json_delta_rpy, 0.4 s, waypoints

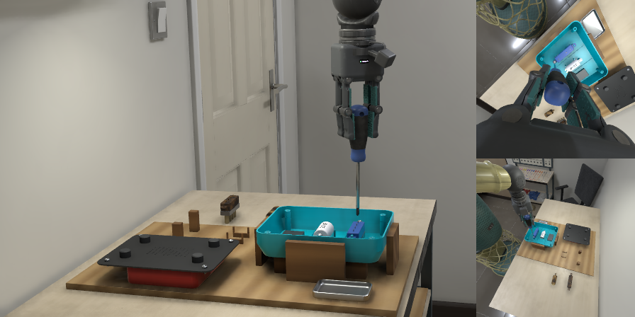R 537 -1 1105, 1 0 -100, 87 50 1, 31. Base. Camera 394 1362 1339, 25 -95 -20, -97 -25 -4

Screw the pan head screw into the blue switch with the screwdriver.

{"arm": {"position": {"x": -0.1, "y": 1.1, "z": 2.0}, "rotation": {"roll": 0.0, "pitch": -0.1, "yaw": 54.2}, "grip": 0.00}, "base": {"forward": 0.6, "left": 0.1, "turn_left": 0.0}}
